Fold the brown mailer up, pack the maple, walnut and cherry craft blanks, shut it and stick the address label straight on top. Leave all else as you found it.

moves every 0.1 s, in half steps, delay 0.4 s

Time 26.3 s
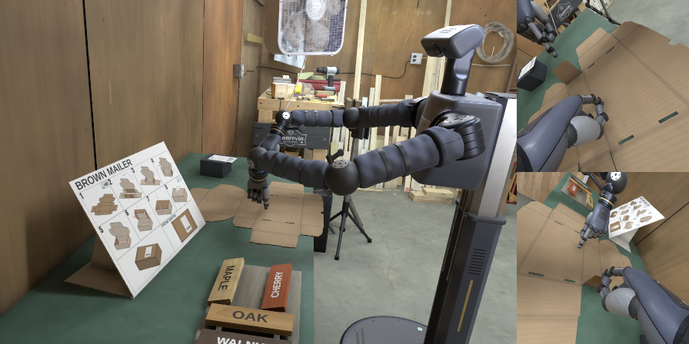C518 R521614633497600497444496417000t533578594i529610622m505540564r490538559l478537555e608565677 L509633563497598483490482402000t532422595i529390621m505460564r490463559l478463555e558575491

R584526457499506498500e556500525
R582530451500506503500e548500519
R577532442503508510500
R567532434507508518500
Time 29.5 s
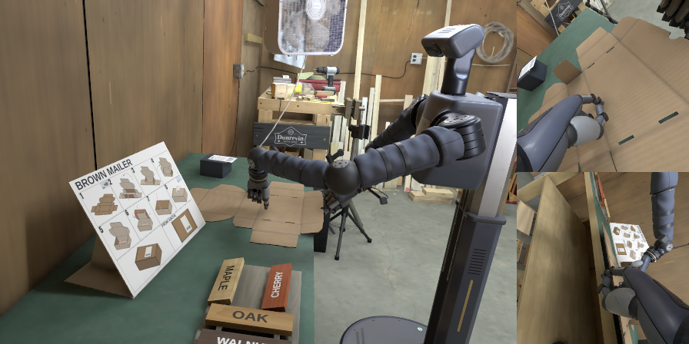C518 R571639584446582519436475427000t533578594i530607622m505540564r490538559l478537555e634599670 L509633563497598483490482402000t532422595i529390621m505460564r490463559l478463555e558574491

R461462510501478486500i497505498 Li500517505
R457466511501472489500 L504542486
R452472512501472492500
R449478512499472493500e466432522
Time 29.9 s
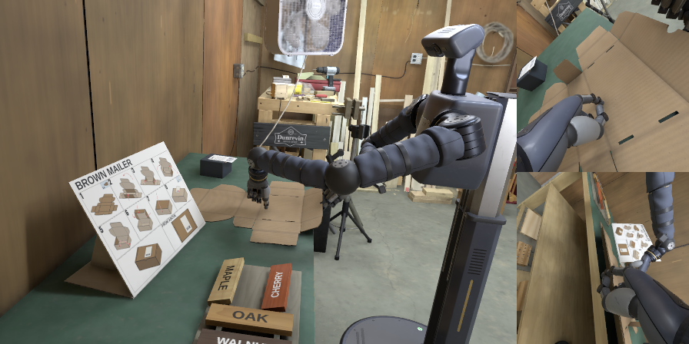C518 R569632585453587517437481424000t533578594i530609622m505540564r490538559l478537555e628593673 L508633563497598482490482402000t532422595i529390621m505460564r490463559l478463555e558574492

R447484512499470493500 Li500518505
R444486511501470492500i498504499
R443488510501472489500
R441490508502472487500
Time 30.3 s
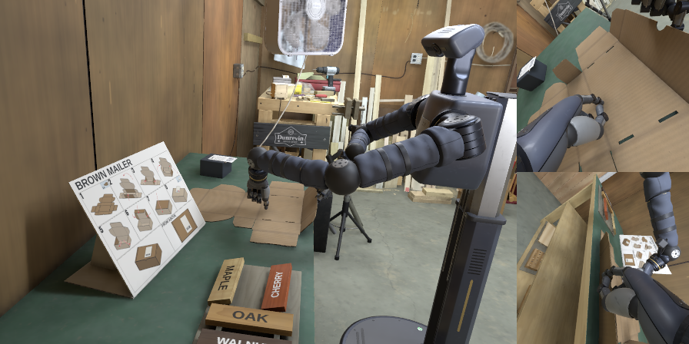C518 R561627587456590509454486412000t533578594i529610621m505540564r490538559l478537555e621580679 L508633563497598482490482402000t532422595i529390621m505460564r490463559l478463555e558574492

R440492507505474488500
R437496507505478485500
R437502507503484485500i496503499
R440510507500492484500
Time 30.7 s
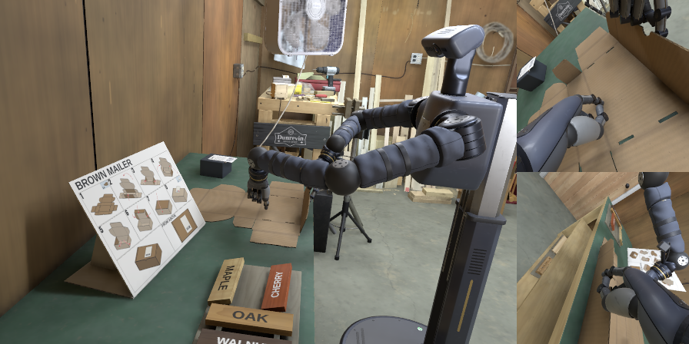C518 R551624589462592501474491404000t533578594i530611621m505540564r490538559l478537555e612565679 L509633563497598482490482402000t532422595i529390622m505460564r490463559l478463555e558575492

R444518506498498483500 Li500518504
R448528507497502481500i496502499e471516469
R453536506497502481500e471518467
R463534506498502486500
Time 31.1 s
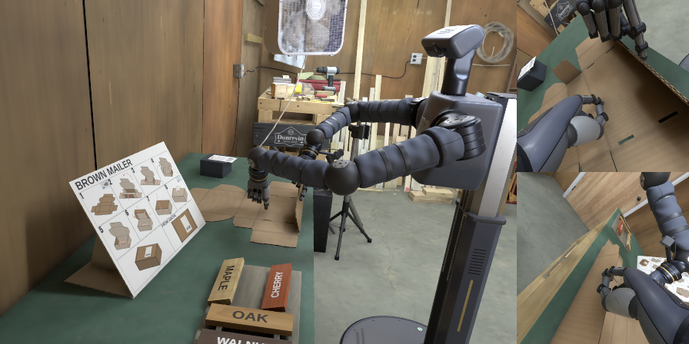C518 R541624590472596499487495401000t533578594i530613621m505540564r490538559l478537555e603560674 L509633563497598482490482402000t532422595i529390622m505460564r490463559l478463555e557575492

R476524502501504492500i494498501
R483520499 L501542483i501517504
L500542482i502516504
Ri491495502
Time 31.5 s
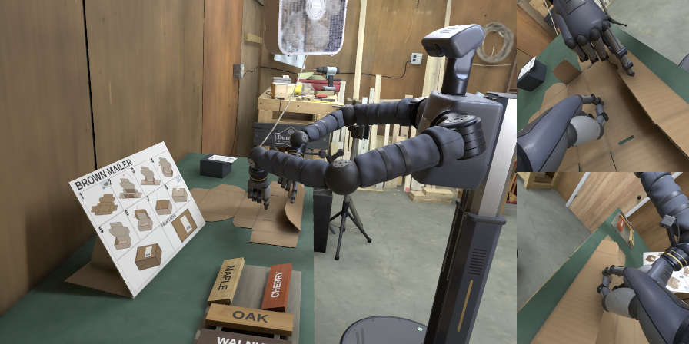C518 R534628591484599495488493401000t533578594i533617618m505540564r490538559l478537555e598563668 L509633563497598482490482402000t532422595i528391621m505460564r490463559l478463555e558574492

Ri491494503
Ri490493503
R497506500507506502500i490492503 Li502516504
R527482501509506511500i489491503
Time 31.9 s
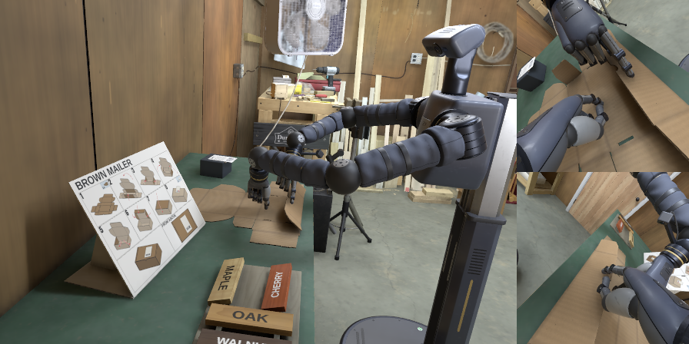C518 R534629591485599494488492401000t533578594i534616618m505540564r490538559l478537555e598564668 L509633563497598482490482402000t532422595i528391621m505460564r490463559l478463555e558574492

R550470512509506516500i489491503 Li502517505
R562476526506506516500i494491503 L504540486
R566494543503504513500i497491503
R569506559505502512500i499494502e581484557 Li501519505
R559512568503500510500i501497502e585486553
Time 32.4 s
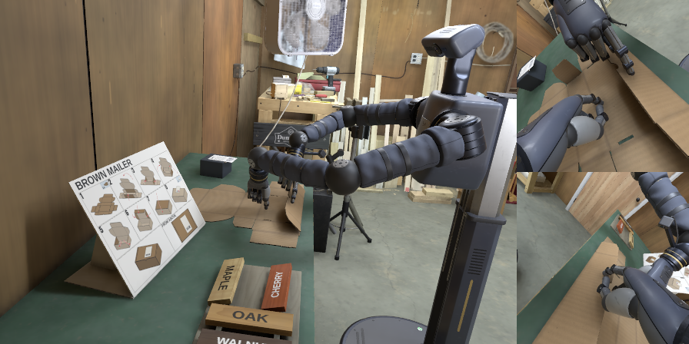C518 R538626591480598496488494401000t533578594i525611620m505540564r490538559l478537555e602560673 L508633562497598482490482402000t532422595i529389621m505460564r490463559l478463555e558574491

R533514569499500508500i503501500e572492538
R511520575497502505500i506506499 Li501518504
R504524584498502504500i506507498
R505524591500502506500
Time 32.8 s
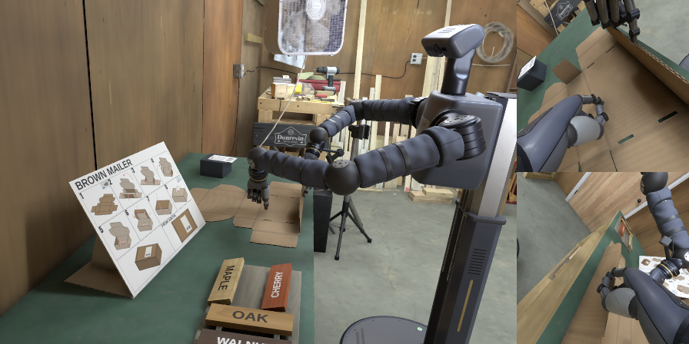C518 R553624601469595499486495401000t533578594i521603623m505540564r490538559l478537555e619556685 L508633563497598482490482402000t532422595i529390621m505460564r490463559l478463555e558574492

R506522593499502508500
R506522587498502507500
R506520577498500507500
R494514558500500503500
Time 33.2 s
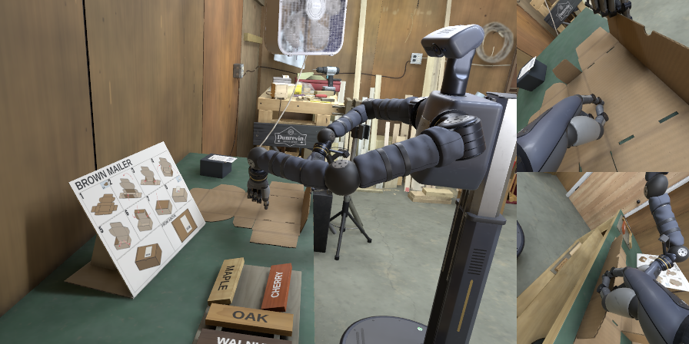C518 R556627618464593499486493401000t533578594i528609622m505540564r490538559l478537555e633557691 L508633563497598482490482402000t532422595i529390621m505460564r490463559l478463555e558575492

R474502531502502496500 Li500517505
R458490510502502490500
R455486499502502487500e452494491
R454488495503502485500
